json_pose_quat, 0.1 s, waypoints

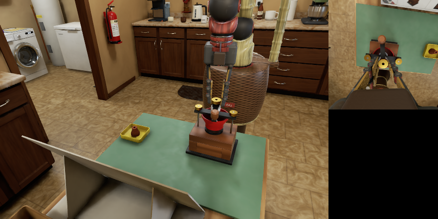R 628 -11 1066, 0 0 -100, 11 -99 0, 29. Camera 1267 78 1399, -79 -35 -51, -38 93 -5
{"arm": {"position": [0.628, -0.011, 1.066], "rotation": [0.000, -0.998, -0.057, -0.001], "gripper": 0.029}}

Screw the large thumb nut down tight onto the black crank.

{"arm": {"position": [0.628, -0.011, 1.067], "rotation": [0.001, -0.986, 0.166, 0.000], "gripper": 0.020}}
